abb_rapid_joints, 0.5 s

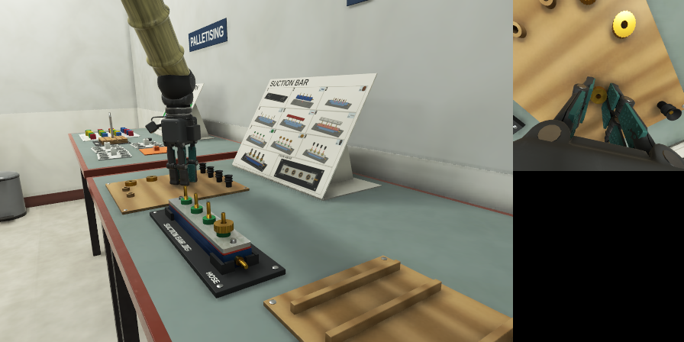R joints 127 -10 27 89 -24 -41 101, 758 107 806, 0 0 -100, 84 54 0, 24. Torso joints 552. Camera 422 -679 1019, 57 79 -24, 81 -59 -2
MoveAbsJ [126.5,-9.8,27.0,89.1,-24.4,-41.1,100.6], vmax, fine, tool0;
g_MoveTo 24.4;
Set_torso [552.1];

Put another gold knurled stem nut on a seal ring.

MoveAbsJ [131.9,-3.8,30.3,93.3,-27.8,-45.4,89.8], vmax, fine, tool0;
g_MoveTo 0.5;
